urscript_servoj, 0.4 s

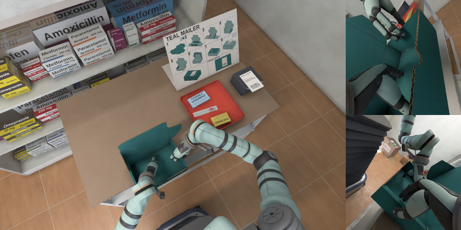R joints 40 42 -25 109 109 -100 -12, 445 -132 791, 0 -1 -100, -2 100 -1, 26, tips 13 20 104, 17 58 106, 3 58 105. L joints 34 15 -39 111 38 -95 38, 462 6 733, 13 11 -99, -74 67 -3, 81, tips 14 10 102, 18 -85 105, 3 -90 105. Torso joints 172. Base. Camera 258 2 1719, 38 -20 -91, -46 -89 0
servoj([0.7064, 0.7333, -0.4406, 1.9032, 1.8941, -1.7452, -0.2033]) # right
rq_move(173) # right
set_thumb([0.013, 0.020, 0.104]) # right
set_index([0.017, 0.058, 0.106]) # right
set_middle([0.003, 0.058, 0.105]) # right
servoj([0.5907, 0.2615, -0.6791, 1.9361, 0.6682, -1.6527, 0.6617]) # left
rq_move(0) # left
set_thumb([0.014, 0.010, 0.102]) # left
set_index([0.018, -0.085, 0.105]) # left
set_middle([0.003, -0.090, 0.105]) # left
set_torso([0.172])
set_base([0.000, 0.000, 0.0000])

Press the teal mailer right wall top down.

servoj([0.7442, 0.7562, -0.3737, 1.7916, 2.0241, -1.7552, -0.3020]) # right
rq_move(171) # right
set_index([0.017, 0.059, 0.106]) # right
set_middle([0.003, 0.059, 0.105]) # right
servoj([0.5861, 0.2674, -0.6889, 1.9139, 0.6544, -1.6270, 0.6521]) # left
rq_move(33) # left
set_thumb([0.017, 0.006, 0.102]) # left
set_index([0.019, -0.074, 0.107]) # left
set_middle([0.003, -0.090, 0.106]) # left
set_torso([0.171])
set_base([0.000, 0.000, -0.0001])
